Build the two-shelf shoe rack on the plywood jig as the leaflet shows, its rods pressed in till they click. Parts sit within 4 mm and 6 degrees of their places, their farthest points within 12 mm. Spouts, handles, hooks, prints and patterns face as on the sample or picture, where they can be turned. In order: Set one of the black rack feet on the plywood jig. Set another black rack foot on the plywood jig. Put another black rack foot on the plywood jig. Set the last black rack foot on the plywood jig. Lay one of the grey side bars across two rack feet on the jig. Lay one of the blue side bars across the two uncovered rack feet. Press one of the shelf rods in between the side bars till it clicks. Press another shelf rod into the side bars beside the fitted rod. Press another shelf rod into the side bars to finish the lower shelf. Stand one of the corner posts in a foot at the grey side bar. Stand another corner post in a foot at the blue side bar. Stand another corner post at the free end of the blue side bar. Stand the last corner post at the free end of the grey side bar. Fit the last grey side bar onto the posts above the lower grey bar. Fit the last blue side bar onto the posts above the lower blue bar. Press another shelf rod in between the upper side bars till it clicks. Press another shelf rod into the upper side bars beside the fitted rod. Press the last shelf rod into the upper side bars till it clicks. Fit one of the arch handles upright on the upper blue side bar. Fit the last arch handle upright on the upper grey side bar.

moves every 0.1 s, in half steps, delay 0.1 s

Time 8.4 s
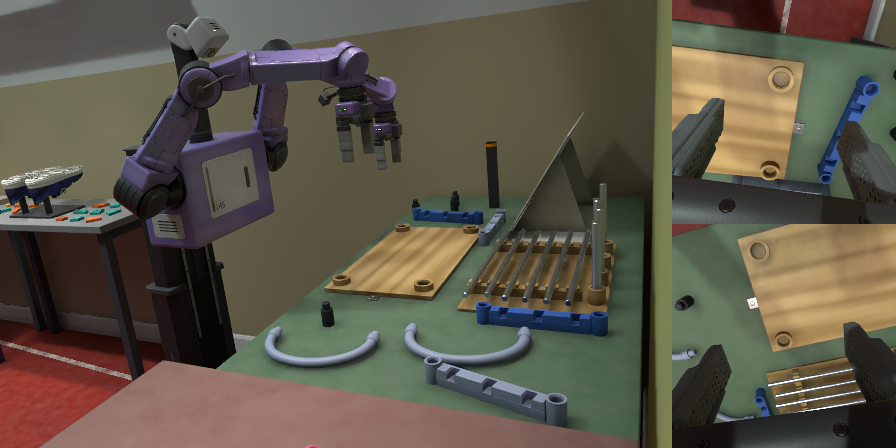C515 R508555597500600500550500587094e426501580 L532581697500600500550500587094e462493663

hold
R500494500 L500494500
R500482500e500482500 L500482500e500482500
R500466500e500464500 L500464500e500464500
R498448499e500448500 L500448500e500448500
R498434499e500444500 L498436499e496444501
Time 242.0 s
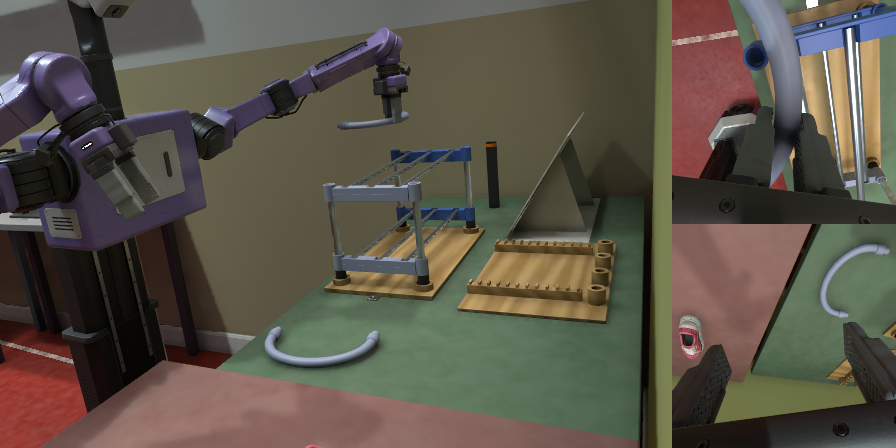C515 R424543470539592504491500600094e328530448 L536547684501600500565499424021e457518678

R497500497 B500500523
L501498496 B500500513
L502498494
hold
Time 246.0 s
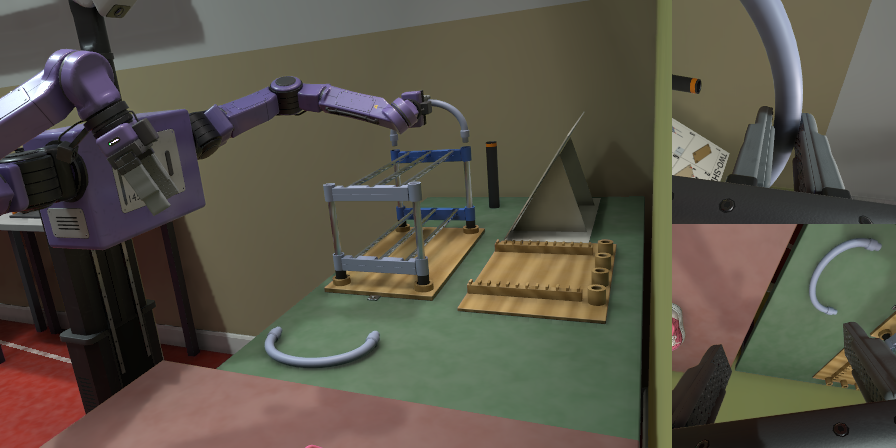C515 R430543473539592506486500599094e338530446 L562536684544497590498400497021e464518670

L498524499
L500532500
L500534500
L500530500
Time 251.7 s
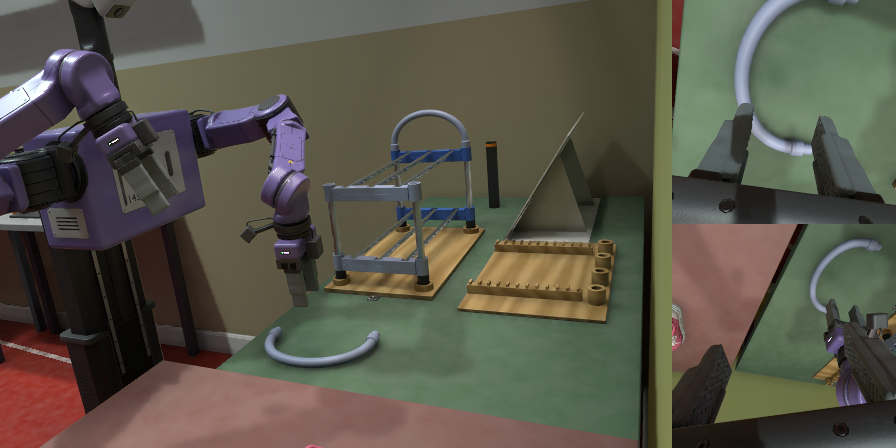C515 R430543473539592506486500599094e338530446 L473608507502600507532493595050e464528583

L480538451
hold
L498506491
hold
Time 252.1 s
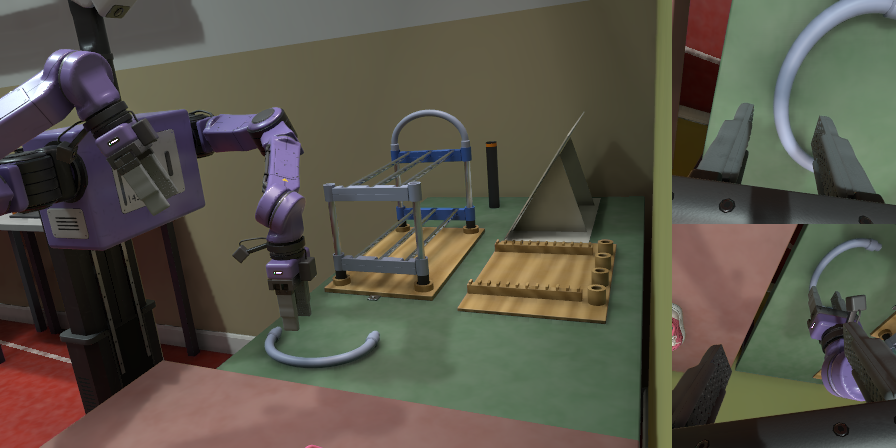C515 R430543473539592506486500599094e338530446 L470613501500600501531499595050e461532580

hold
hold
Re500498500 L500526500500502500497e500520500
L499552502e495536495
L498578501e489550493
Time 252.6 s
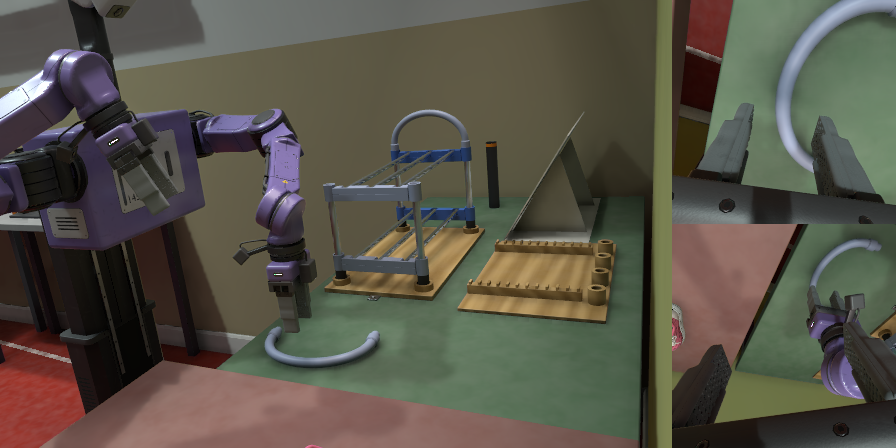C515 R430543473539592506486500599094e338530446 L470616500500600500532500595047e461535580

L499588502e484552489
L498584499e480550488
L500572500e480546488
L500556500e483538493
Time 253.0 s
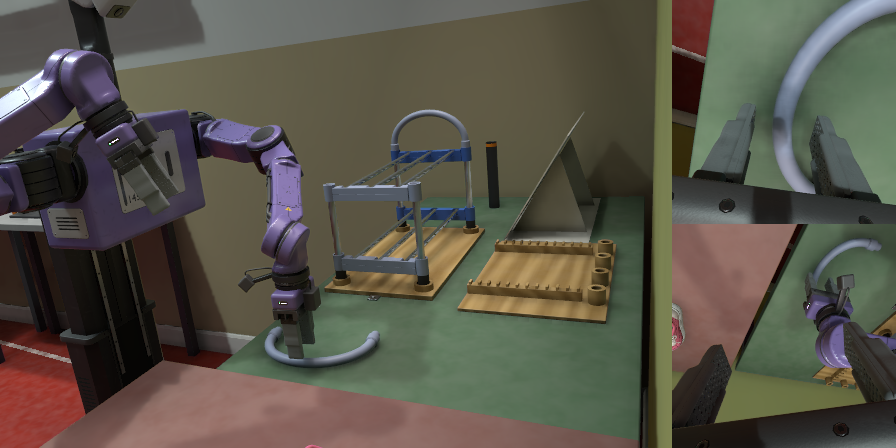C515 R430543473539592506486500599094e338530446 L470629501500600500532500595047e459542578

L500542500
L500526500498500499500
hold
hold
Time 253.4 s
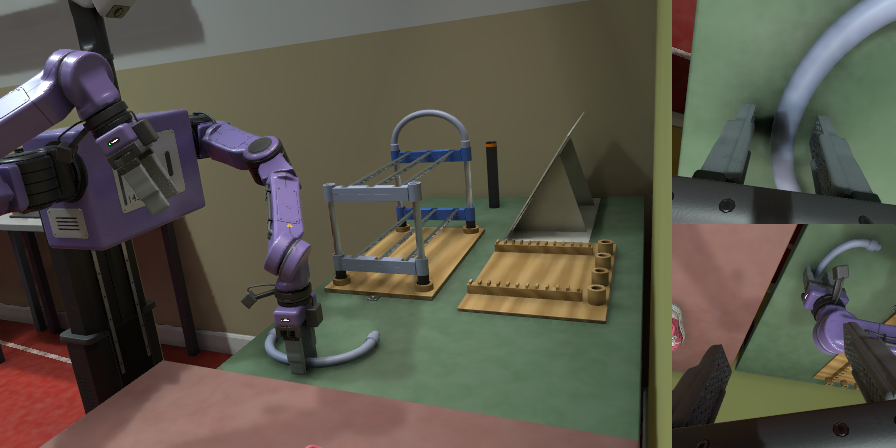C515 R430543473539592506486500599094e338530446 L470636500500600500532500595047e456547577

hold
hold
L500500500500500500460
L500500500500500500460
L500500500500500500460
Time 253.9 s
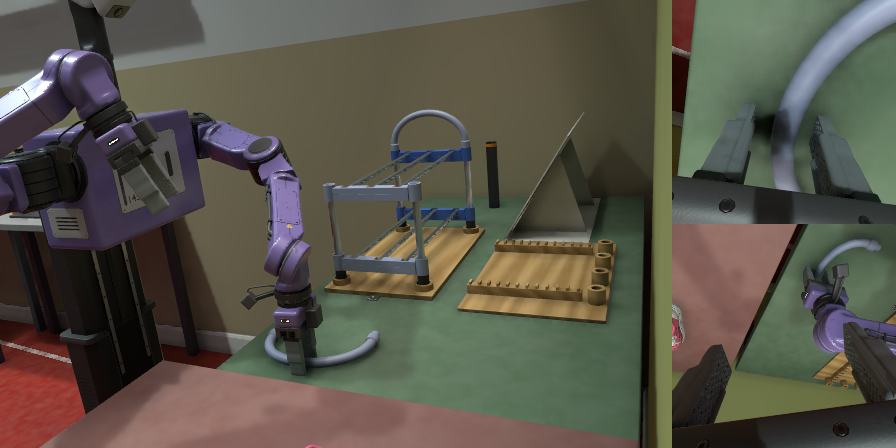C515 R430543473539592506486500599094e338530446 L470636500500600500532500595044e457547577

L500500500500500500479
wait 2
L501478504
L506454510
L516428525495500503500
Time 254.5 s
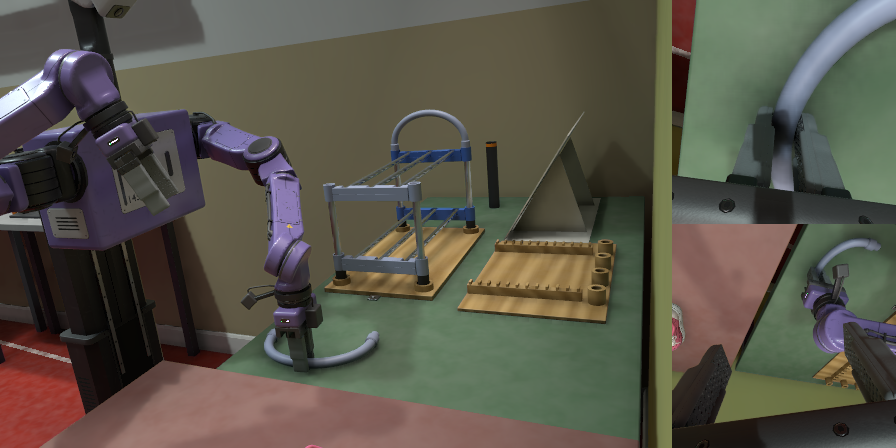C515 R430543473539592506486500599094e338530446 L470635500500600500532500595021e457547577

L526412542490502506500e567434572
L534400559483502510500e580428603
L537390568476502512500e578432625
L538386573472502513500e568438637
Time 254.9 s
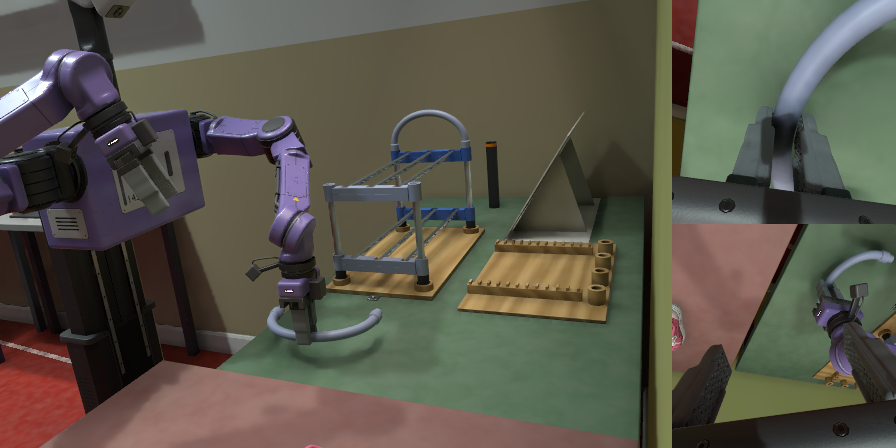C515 R430543473539592506486499599094e337529446 L474620507497600493533508594021e470533592

L536384572469502514500e554450643
L536382572467504516500e540464648
L534382572464504517500e527476651
L534380572460504518500e515488651
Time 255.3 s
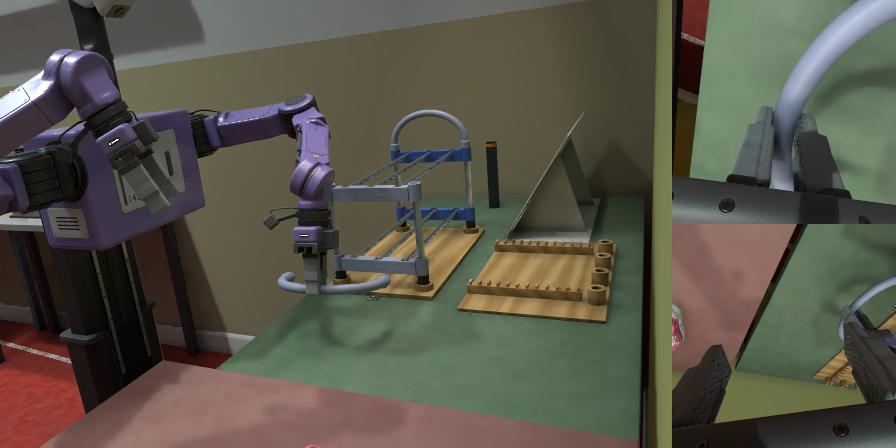C515 R430543473539592506486500599094e337530446 L480603518490597477533525591021e477527611

L534380572457504519500e503500650
L534380572455504519500e493512641
L534380574453504520500
L533380575449504521500
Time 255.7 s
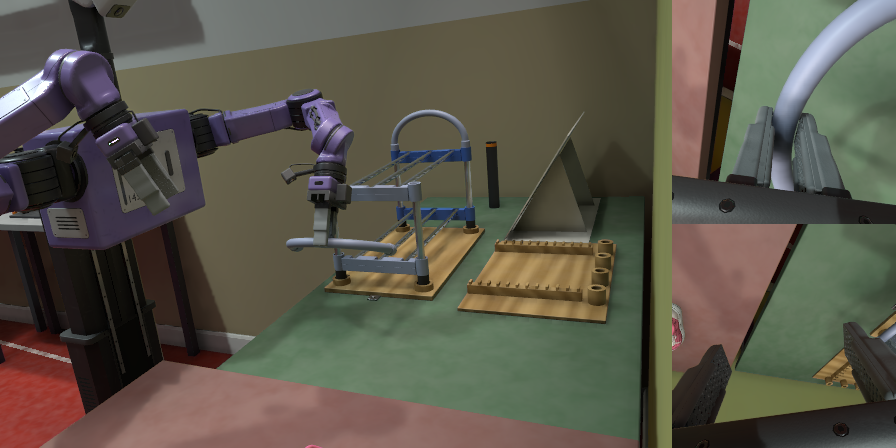C515 R430543473539592506486500599094e337530446 L485584530480587455531549582021e478526636

L533380577446504523500
L534382580444504524500
L537384583441504525500
L540388588439504527500e461534581
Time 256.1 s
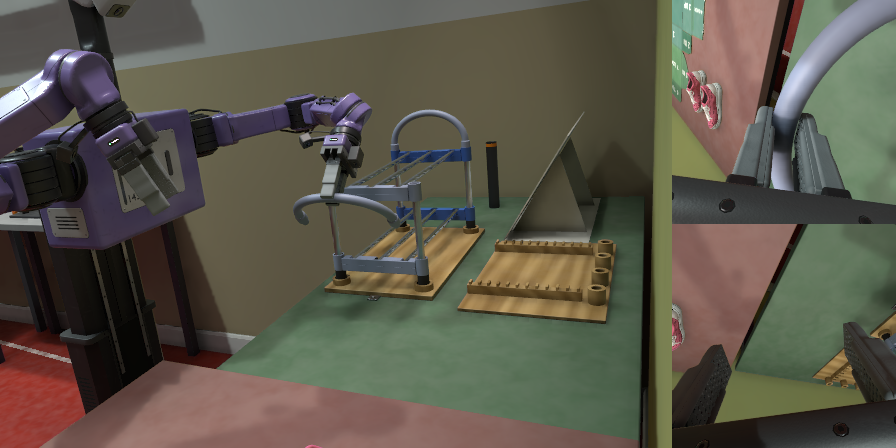C515 R430543473539592506486500599094e337530446 L491561544467564430523577559021e472531660

L545392593437504526500e461536568
L551402601437504526500
L555412608437504526500
L562430614441504525500
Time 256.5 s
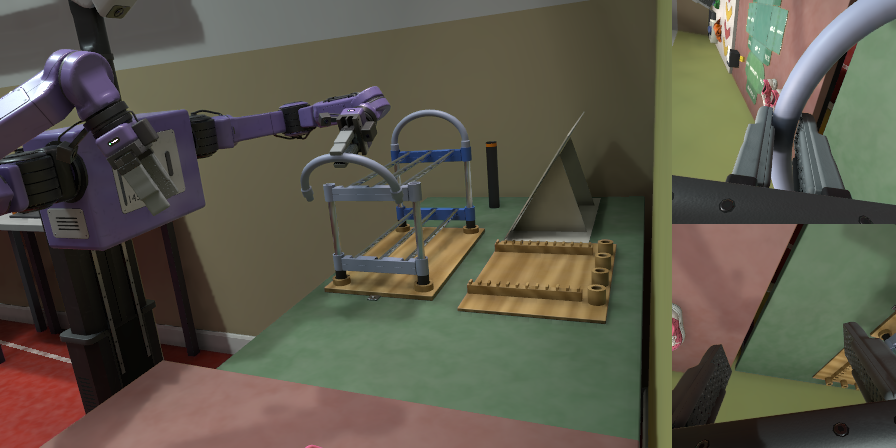C515 R430543473539592506486500599094e338530446 L497546557459535416513594533021e467535668

L566446614447502521500
L561466602461500514500
L553482581475500510500
L534494551486500505500
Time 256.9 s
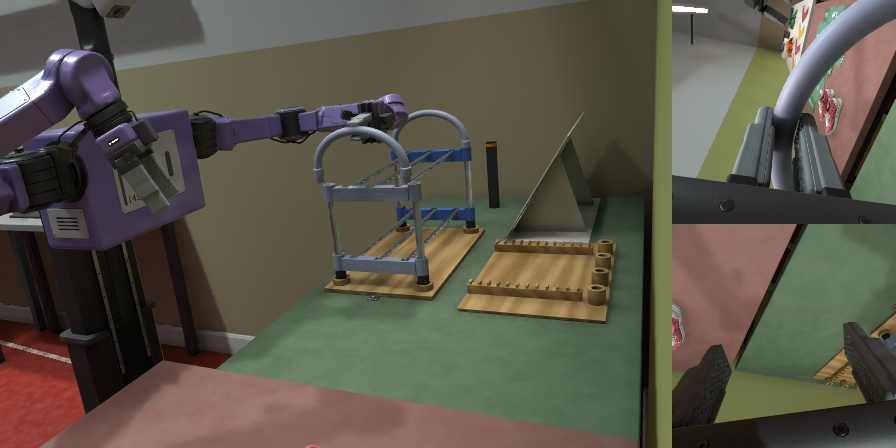C515 R430543473539592506486500599094e338530446 L508536575455503411501600503021e463538673

hold
L506500508
hold
hold
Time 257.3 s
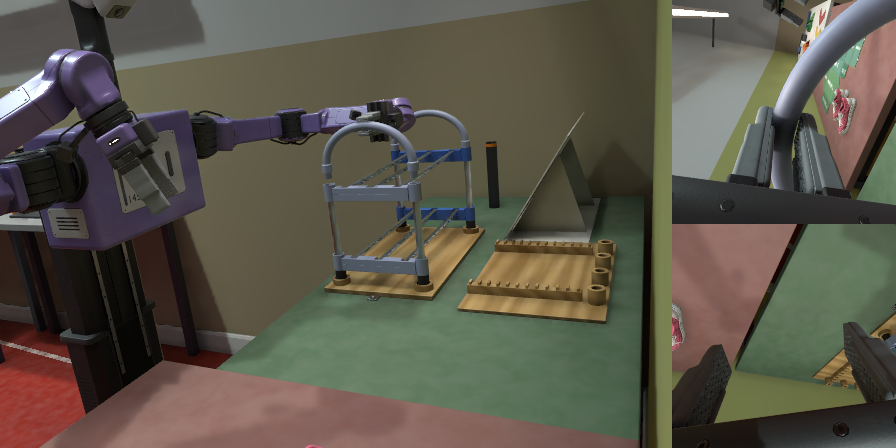C515 R430543473539592506486500599094e338530446 L512535582455497411499600497021e464538673

hold
L499512502
L499522504
L499530502
L499528502
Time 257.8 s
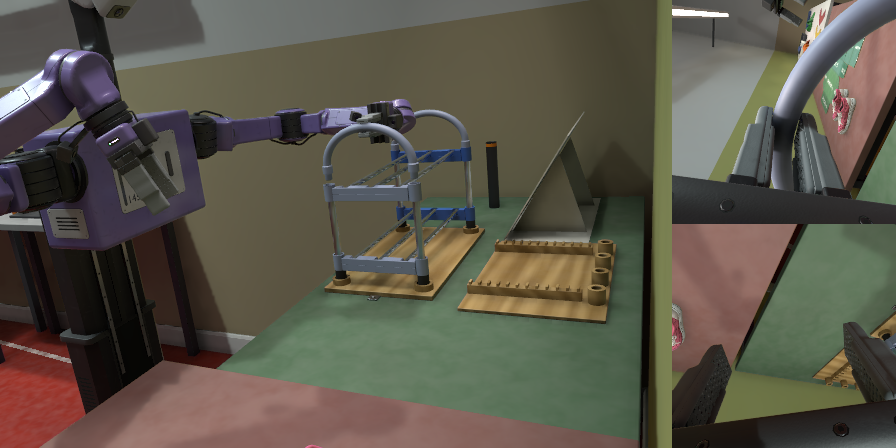C515 R430543473539592506486500599094e338530446 L512537582455497411499600497021e463539673

L500526500
L500526500
L500524500
L502526501
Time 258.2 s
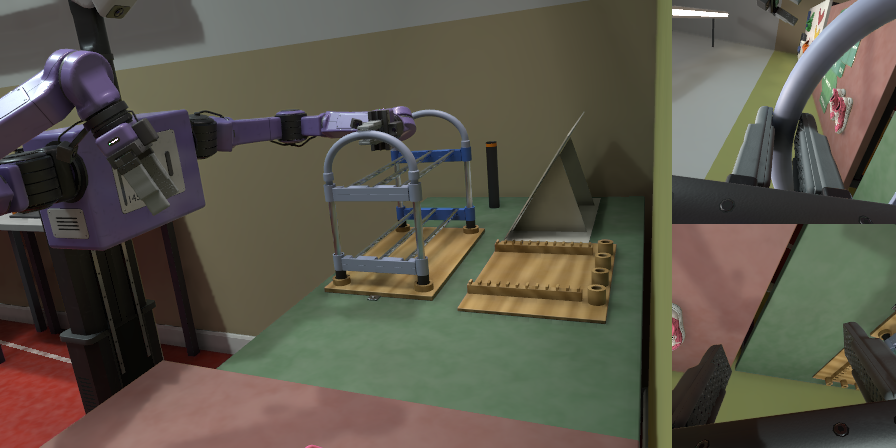C515 R430543473539592506486500599094e338530446 L512541582455496411499600497021e463540673

L504522501
L504518501
L504514501
L504514499502500501500
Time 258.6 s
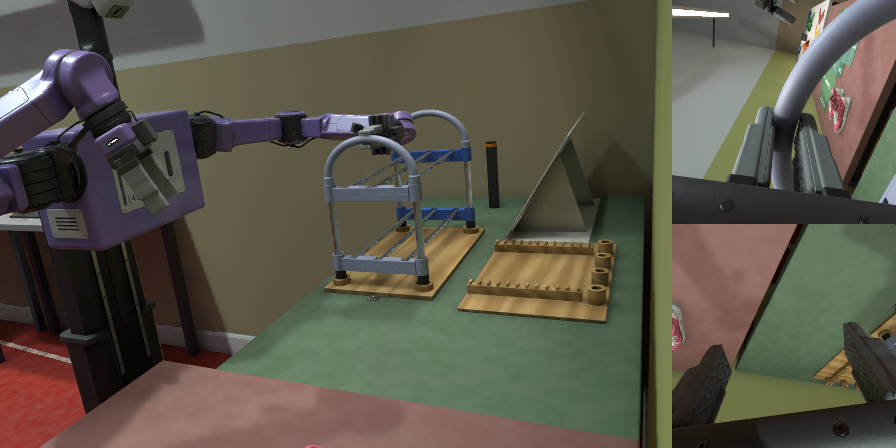C515 R430543473539592506486500599094e338530446 L512543582455496411499600496021e464540672

hold
hold
L502508501
L499502502500500500500
L499500502
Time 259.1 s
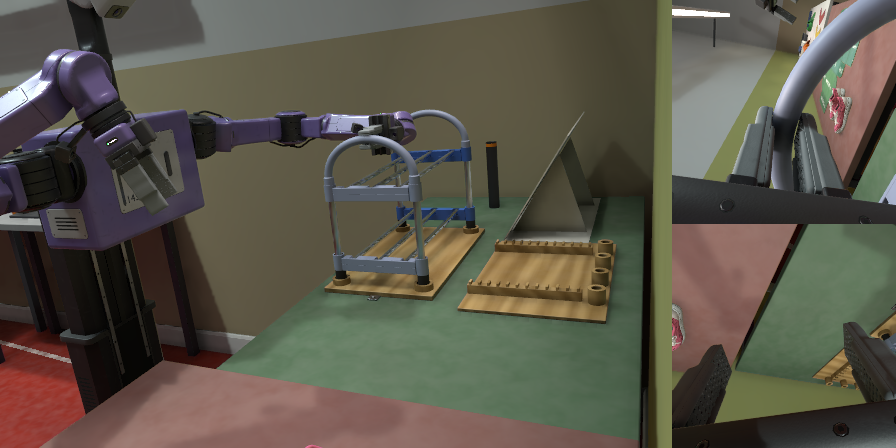C515 R430543473539592506486500599094e338530446 L512543583455496411498600496021e464540673

L499500502500500500516
hold
hold
hold
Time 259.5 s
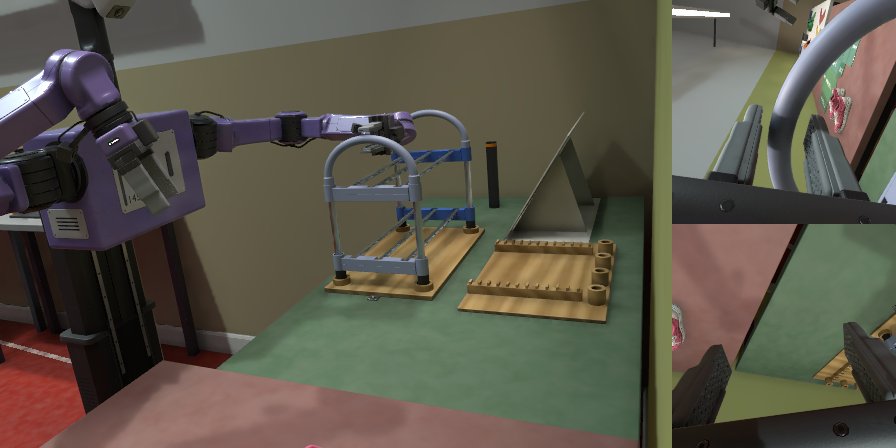C515 R430543473539592506486500599094e338530446 L512543583455496411498600496037e463540673

L501498502
L511500522
L519498543e498506501
L519486553
L510468555501502502540
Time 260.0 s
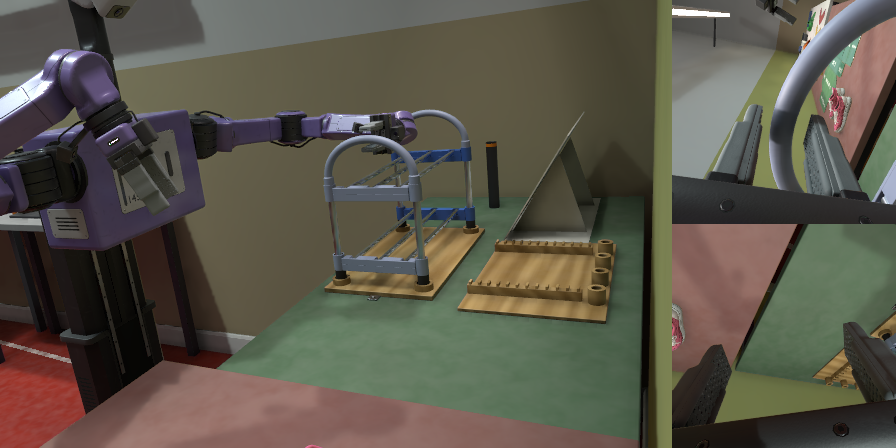C515 R430543473539592506486500599094e338530446 L513543586456496411498600496037e463540673

L498440560503504503540
L492418566503504503540
L492400575504504501518
L491394578502502501500
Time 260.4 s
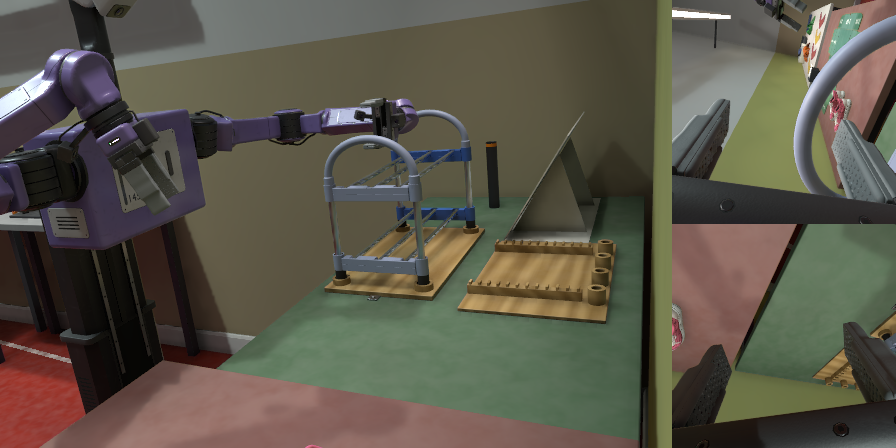C515 R430543473539592506486500599094e337530446 L514533597454496411497600498094e460537676

L490388576498500499500
L486390567496498499500
L482402551497498497500
L480420534497498497500
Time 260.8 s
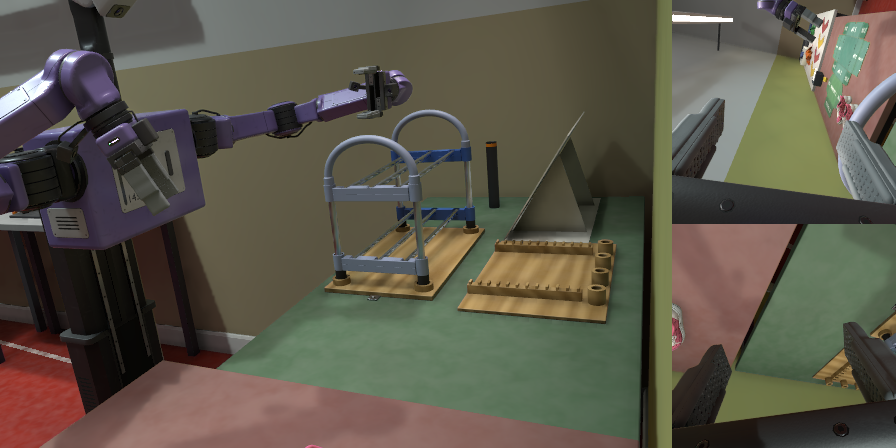C515 R430543473539592506486500599094e337530446 L512515609455496411497600497094e457533680

L486448519
hold
hold
hold
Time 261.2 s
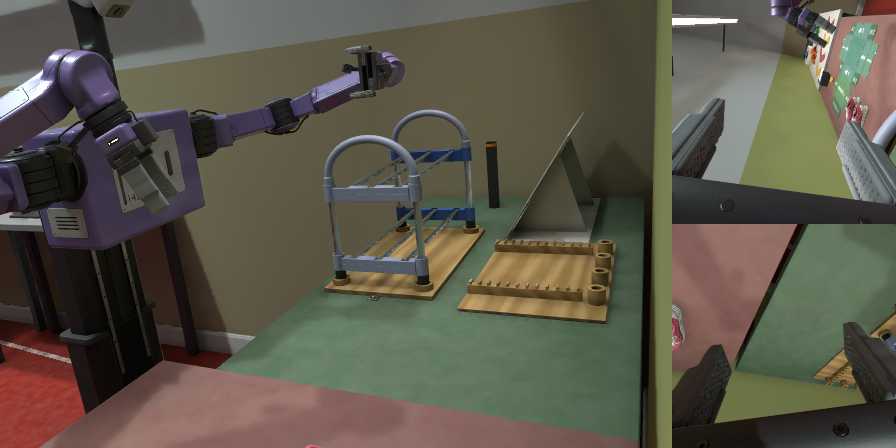C515 R430543473539592506486500599094e337530446 L510506613455496411498600496094e456532681

L500500500
hold
hold
hold
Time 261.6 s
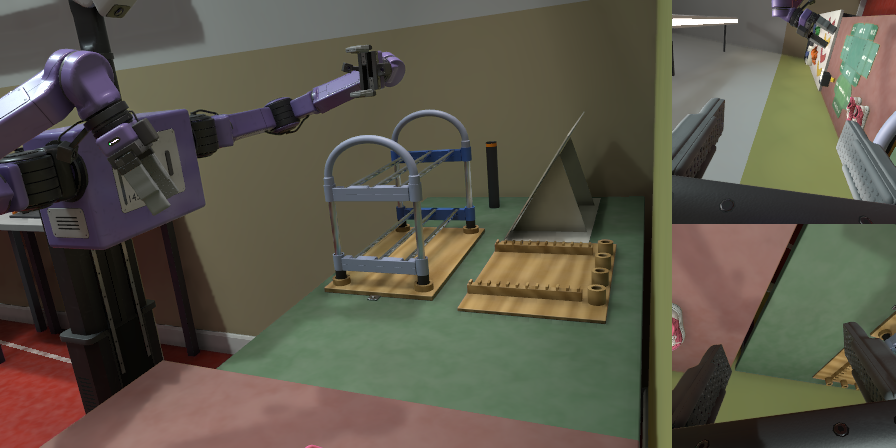C515 R430543473539592506486500599094e337530446 L510506613455496411498600496094e456532681

hold
hold
hold
hold
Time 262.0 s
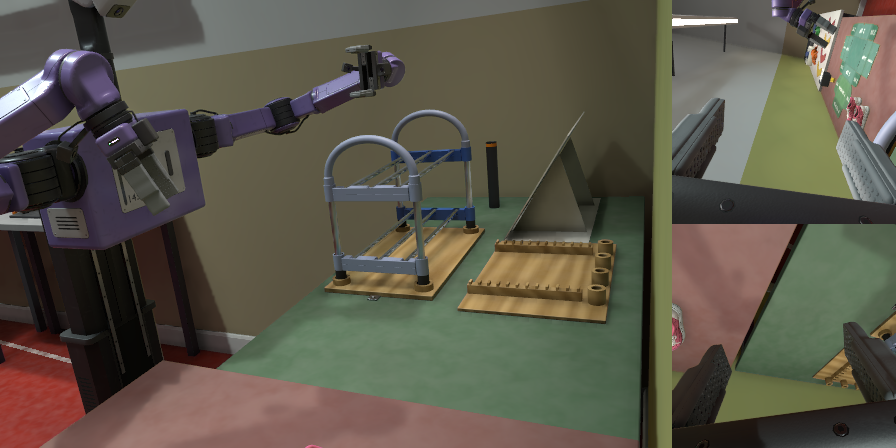C515 R430543473539592506486500599094e337530446 L510506613455496411498600496094e456532681

done
